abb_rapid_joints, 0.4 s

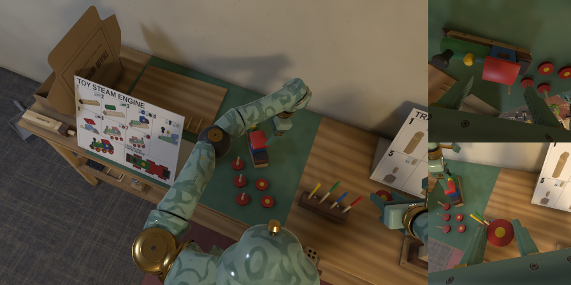R joints 88 51 -37 128 -138 120 -6, 481 -189 337, 53 35 -77, 55 -84 0, 42. L joints 104 9 -94 42 -143 137 -69, 619 181 149, -22 24 -94, -75 -66 1, 84. Torso joints 242. Base. Camera 56 59 1131, 40 23 -89, 48 -88 -1
T_ROB_R: MoveAbsJ [88.1,51.0,-37.1,127.8,-138.0,120.5,-5.9], vmax, fine, tool0;
T_ROB_R: g_MoveTo 42.3;
T_ROB_L: MoveAbsJ [104.2,9.1,-94.3,42.2,-142.7,137.3,-68.7], vmax, fine, tool0;
T_ROB_L: g_MoveTo 84.0;
Set_torso [242.4];
Set_base [0.0,0.0,0.0];

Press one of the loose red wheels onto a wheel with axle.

T_ROB_R: MoveAbsJ [88.2,51.0,-37.1,127.8,-138.0,120.5,-5.9], vmax, fine, tool0;
T_ROB_R: g_MoveTo 32.4;
T_ROB_L: MoveAbsJ [102.1,10.0,-94.3,43.9,-142.8,135.5,-66.4], vmax, fine, tool0;
Set_base [0.0,-0.1,0.0];
